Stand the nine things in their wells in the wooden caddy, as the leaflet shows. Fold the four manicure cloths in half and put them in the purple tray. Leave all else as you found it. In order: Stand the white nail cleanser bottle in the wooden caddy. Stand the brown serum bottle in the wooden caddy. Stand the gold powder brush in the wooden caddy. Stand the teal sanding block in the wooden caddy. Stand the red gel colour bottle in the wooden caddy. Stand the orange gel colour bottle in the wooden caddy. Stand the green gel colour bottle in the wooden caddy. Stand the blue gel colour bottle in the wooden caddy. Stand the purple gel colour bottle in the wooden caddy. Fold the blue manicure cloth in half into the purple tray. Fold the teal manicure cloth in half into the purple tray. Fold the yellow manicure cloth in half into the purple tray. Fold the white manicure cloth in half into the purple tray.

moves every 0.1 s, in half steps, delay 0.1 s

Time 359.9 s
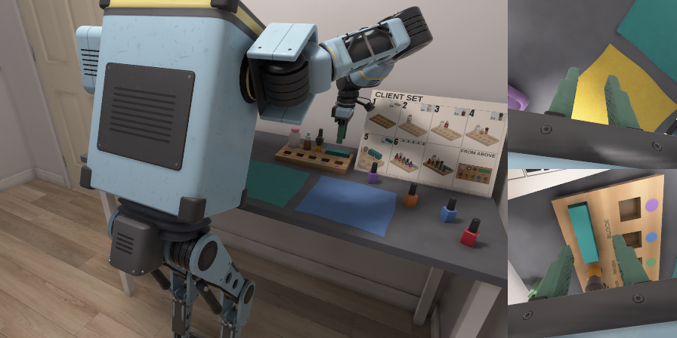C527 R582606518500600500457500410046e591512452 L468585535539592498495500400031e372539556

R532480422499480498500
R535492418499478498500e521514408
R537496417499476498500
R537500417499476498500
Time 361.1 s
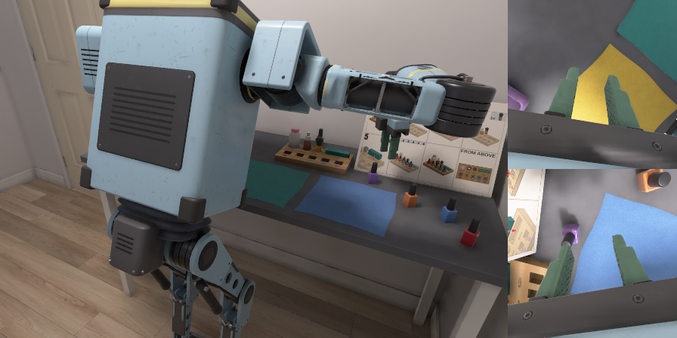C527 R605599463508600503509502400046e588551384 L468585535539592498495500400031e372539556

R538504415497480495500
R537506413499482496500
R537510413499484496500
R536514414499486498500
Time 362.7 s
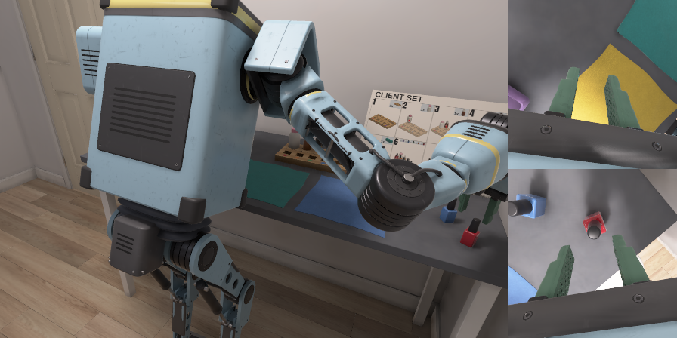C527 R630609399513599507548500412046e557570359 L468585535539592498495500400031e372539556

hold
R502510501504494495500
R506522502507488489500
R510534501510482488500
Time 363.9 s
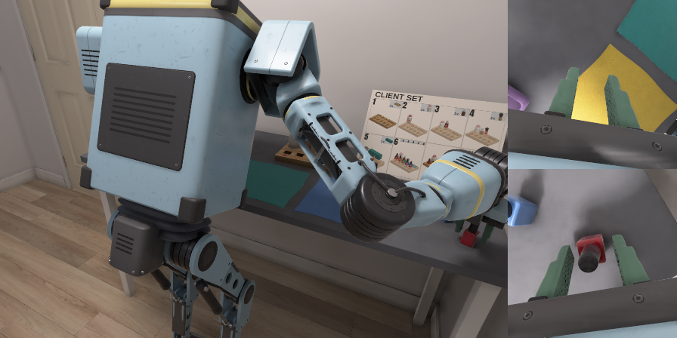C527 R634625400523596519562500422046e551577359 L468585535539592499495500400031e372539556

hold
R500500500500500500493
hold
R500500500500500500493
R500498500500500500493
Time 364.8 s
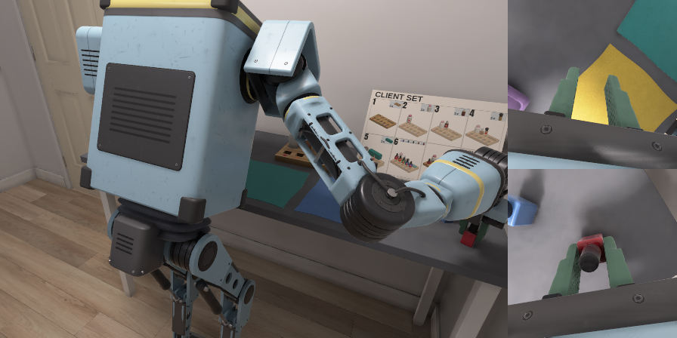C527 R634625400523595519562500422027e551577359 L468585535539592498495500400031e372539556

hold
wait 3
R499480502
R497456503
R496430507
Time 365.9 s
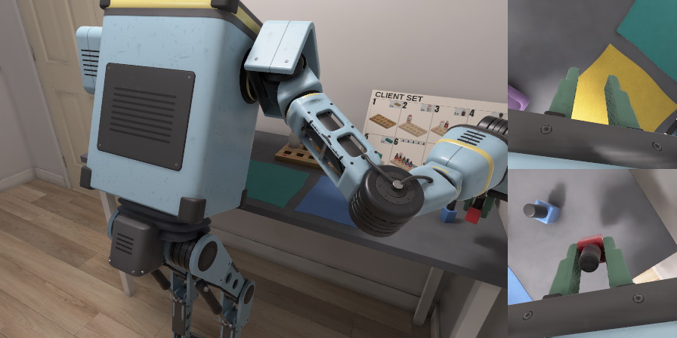C527 R633606403523595519562500422026e553572358 L468585535539592499495500400031e372539556

R470478579500492500500
R468494585500492500500
R468496587500492500500
R468498587502492501500
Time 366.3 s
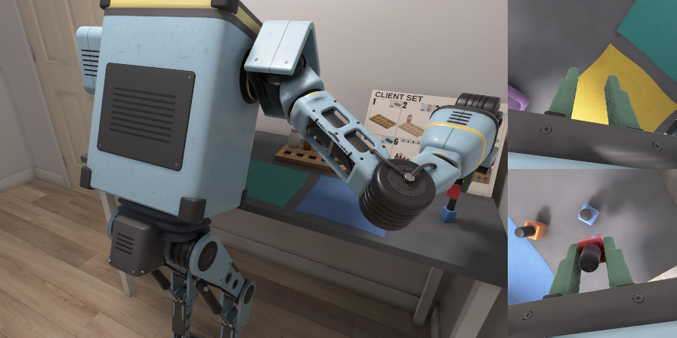C527 R626600419522596519566500425026e559570360 L468585535539592499495500400031e372539556

R466500586502492501500
R466500586502492501500
R466498586500492500500
R466498586500492500500
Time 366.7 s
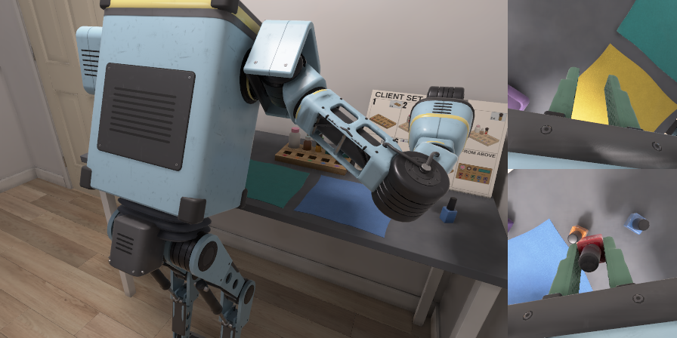C527 R618599440521596521571500429026e569567367 L468585535539592499495500400031e372539556

R466498584500492500500e553464535
R468498585502492501500
R466500584501492502500
R466500586501492502500
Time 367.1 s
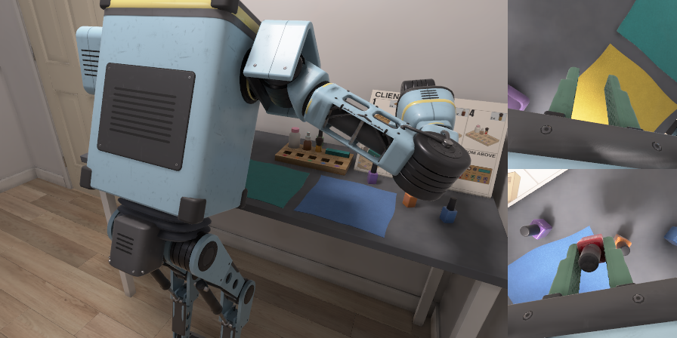C527 R612599457520596521574499433026e578561373 L468585535539592499495500400031e372539556

R464498586500492500500
R459500582500492500500
R450502575502494501500
R440504566502494501500
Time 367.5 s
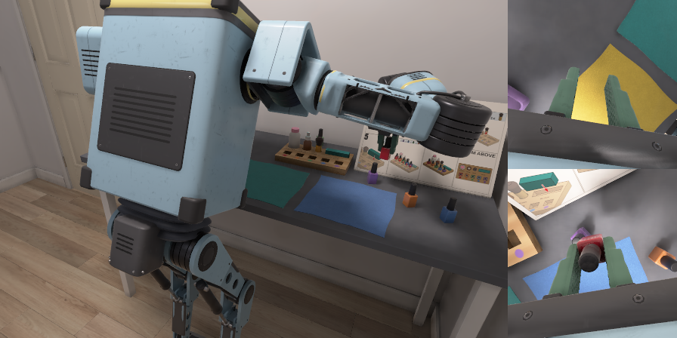C527 R604599476519596522578499437026e591545386 L468585535539592499495500400031e373539556

R432506558501492502500e527402584
R425506552499492502500e517418588
R422508551499492502500e510436598
R422508551502492501500
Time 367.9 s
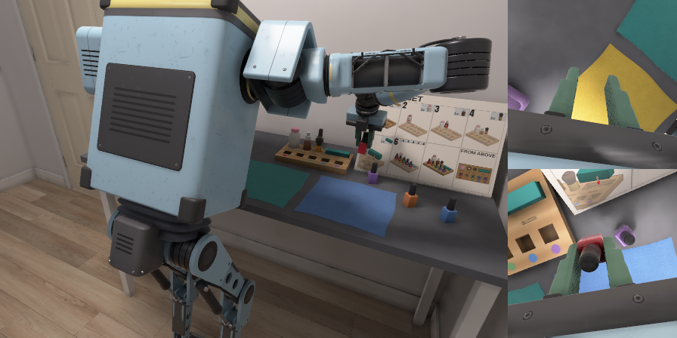C527 R590600489518596523581499441026e597523405 L468585535539592499495500400031e373539557

R422508551502492501500
R422508549499492502500
R424508550499492502500
R424508550500492500500
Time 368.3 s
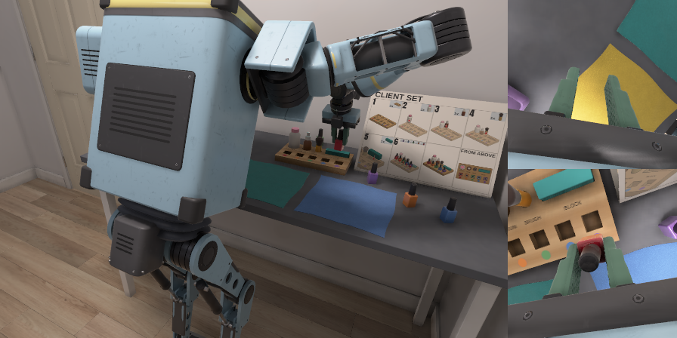C527 R573602500516596524584500446026e596512428 L468585535539592499495500400031e372539556

R424508550500494500500
R425506552502494501500e473502592
R425508552502492501500e478522581
R426512550500492500500e476530579
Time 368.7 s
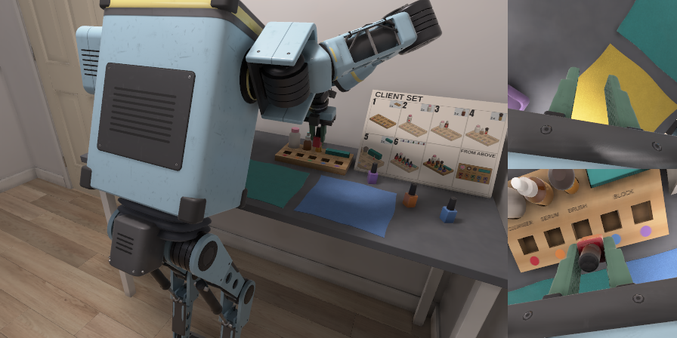C527 R556604512515596525587500450026e591510450 L468585535539592499496500400031e372539556

R428520549500494500500e475542574
R438534545502496501500e473550569
R447544543502496501500e484574552
R460548531e496598530
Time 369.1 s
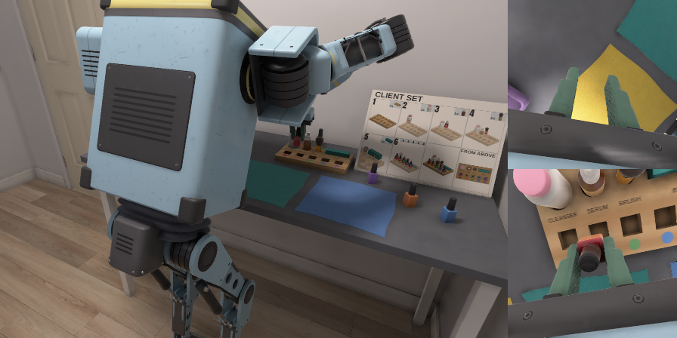C527 R539610524514595526589500454026e584523469 L468584535539592499495501400031e372539556

R476538518e501588511
R489518509502500501500e502552499
R497506503
hold
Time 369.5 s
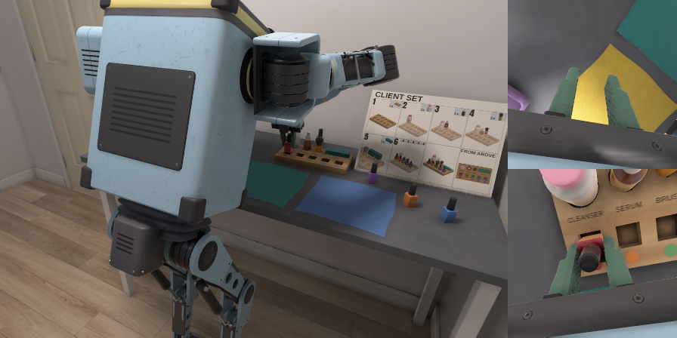C527 R534617527513596526589500455026e584536471 L468585535539592499495500400031e372539556

hold
hold
hold
R498498499 L500498500
R498498501e504506501 L500496500e499506502
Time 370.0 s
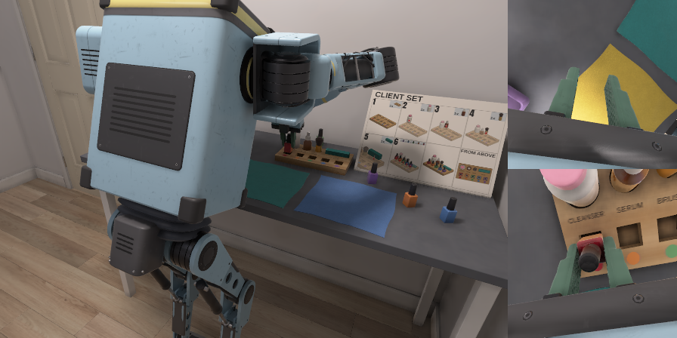C527 R534617527513596526589500455026e584536471 L468585535539592498495500400031e372539556

Re508514502 Le502514507
Re510520501 Le504520509
Re510520501 L500498500e506520510
Re510518501 Le506520510
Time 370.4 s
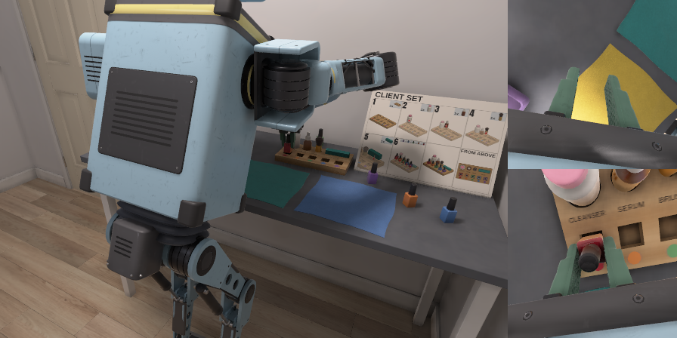C527 R534617528513596526589500455026e586539471 L468585535539592498496500400031e373542558

R500500500e508518500 L500502500e506520510
R500500500e506512502 Le502514507
Re501504502
hold
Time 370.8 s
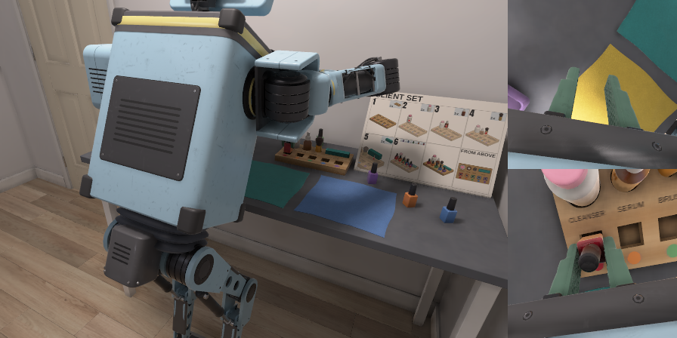C527 R534617527513596526589500455026e587542471 L468585535539592499496500400031e374546560

hold
hold
hold
hold
R501502502
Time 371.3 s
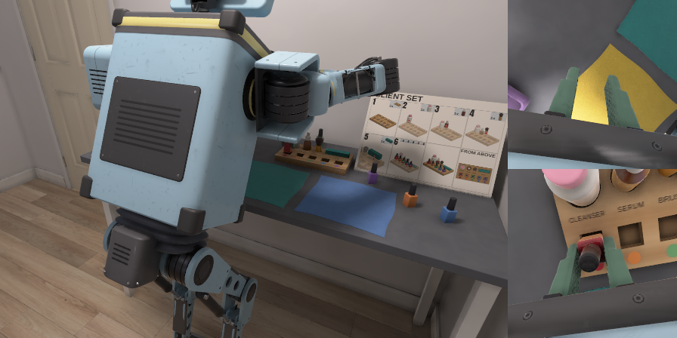C527 R534617527513596526589500455026e587542471 L468585535539592499495500400031e374546560

R501504502
R501508502
R499510504
R499510502
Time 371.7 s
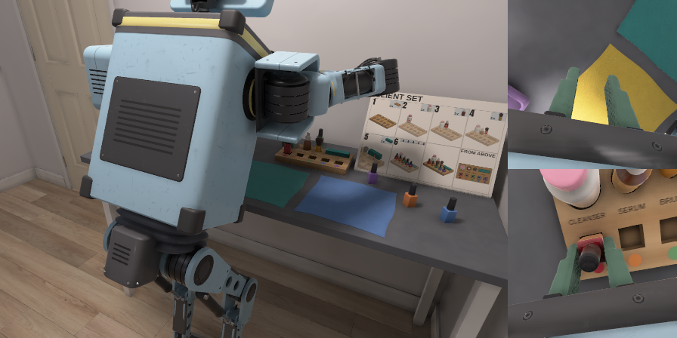C527 R534618528513596526589500455026e587543472 L468585535539592499495500400031e374546560

R500510500
R502512501
R500512500
R500510500
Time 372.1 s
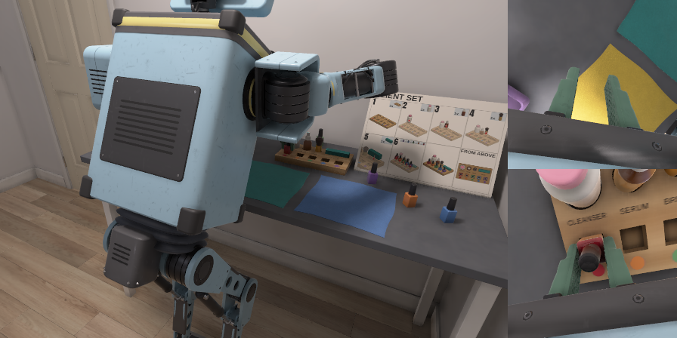C527 R534621528513596526589500455026e587544472 L468585535539592499495500400031e374546560

R500510500
R500508500
R500506500
Re497494503
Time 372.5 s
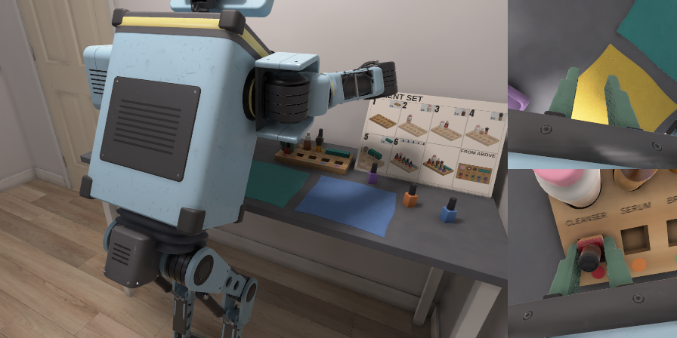C527 R534622528514595527589500455026e587545472 L468585535539592499495500400031e374546560

hold
hold
hold
R500504500499500502510 L500500500
R500502500
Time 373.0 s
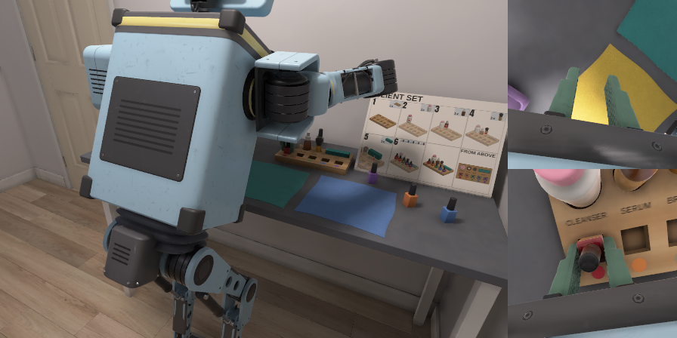C527 R534622528514595527589500455026e586544473 L468585535539592499495500400031e374546559

hold
hold
hold
hold
R500478500
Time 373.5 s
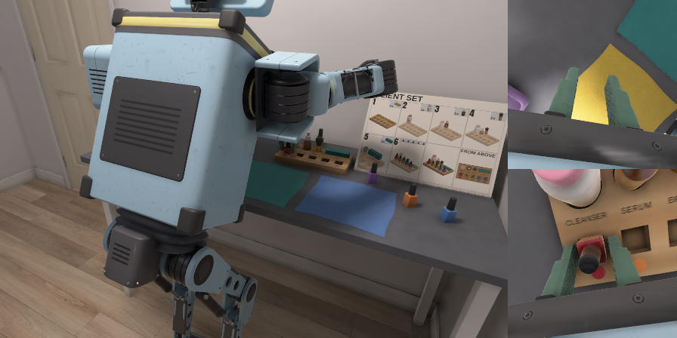C527 R534622528513596526589500455036e587544472 L468585535539592499495500400031e374546560

R499454496
R501432490
R508422486501498498500e514458473
R528432473501496498500e524464451
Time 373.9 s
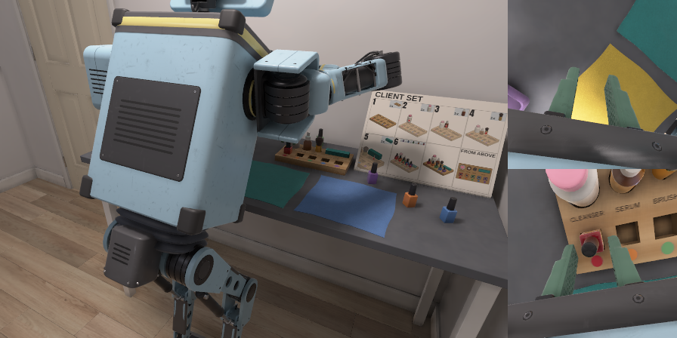C527 R534608526513595527589500455036e588536469 L468585535539592499495500400031e374546560

R551452458498494499500e535476427
R567472452498492501500e540490409
R574490450499490502500e539508395
R574496450500490500500e533514395
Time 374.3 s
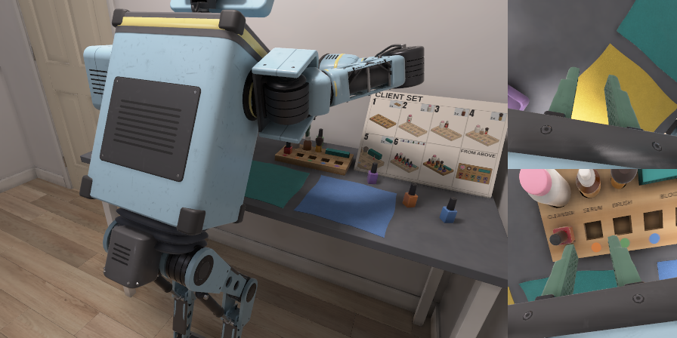C527 R548601516511596527592501461036e597533449 L468585535539592499495500400031e374546560

R575498448500490500500e523516394
R575498448500490500500e518518391
R574496450500492500500e511520393
R574498450500492500500
